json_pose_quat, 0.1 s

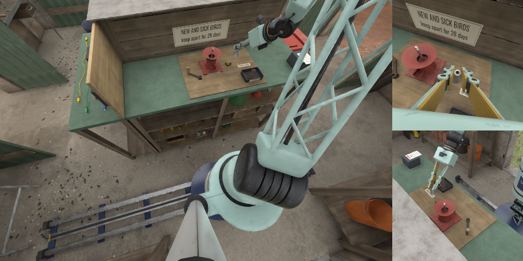R 791 -294 151, 68 16 -71, 24 -97 1, 21. Camera 38 194 703, 40 -11 -91, -26 -97 0
{"arm": {"position": [0.791, -0.294, 0.151], "rotation": [0.043, -0.919, -0.114, -0.376], "gripper": 0.021}}

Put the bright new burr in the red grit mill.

{"arm": {"position": [0.798, -0.250, 0.183], "rotation": [0.058, -0.914, -0.140, -0.376], "gripper": 0.000}}
